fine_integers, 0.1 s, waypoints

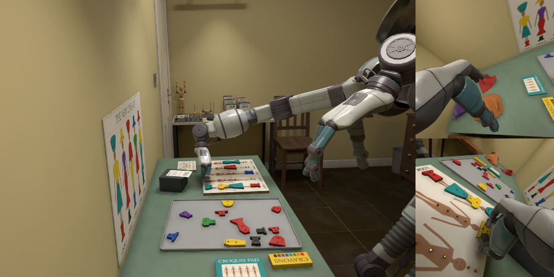R 785 -429 16, 0 3 -100, -3 100 3, 8, tips 25 39 133, 26 78 135, 9 56 79. L 498 416 403, 2 1 -100, -94 -35 -3, 119, tips 22 14 152, 30 -130 154, 6 -130 154. Base. Camera 783 1053 645, -1 -96 -26, -100 1 -2
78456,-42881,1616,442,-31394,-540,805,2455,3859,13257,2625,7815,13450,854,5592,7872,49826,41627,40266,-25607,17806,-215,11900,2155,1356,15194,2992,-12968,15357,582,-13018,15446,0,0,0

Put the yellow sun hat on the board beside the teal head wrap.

78409,-42988,1001,431,-31392,-522,0,2503,4410,13019,2752,7258,13259,856,5595,7863,49840,41643,40270,-25608,17808,-211,11900,2155,1356,15194,2992,-12968,15357,582,-13017,15447,3,20,-1
